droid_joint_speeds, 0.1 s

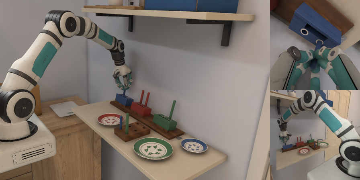R joints -22 37 77 -8 53 -44, 707 240 105, 26 -1 -97, 32 94 8, 7, tips 0 -12 146, 12 -4 146, 7 9 146, -6 10 147, -12 -4 147. Torso joints 671. Base. Camera -74 -838 534, 59 74 -32, 79 -61 4

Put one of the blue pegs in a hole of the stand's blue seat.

[0.00, 0.00, 0.00, 0.00, 0.00, 0.00, 1.00, -0.005, -0.022, 0.016, 0.031, -0.009, 0.016, 0.022, 0.031, 0.021, -0.026, 0.044, 0.030, -0.056, -0.012, 0.036, 0.000, 0.000, 0.000, 0.00]
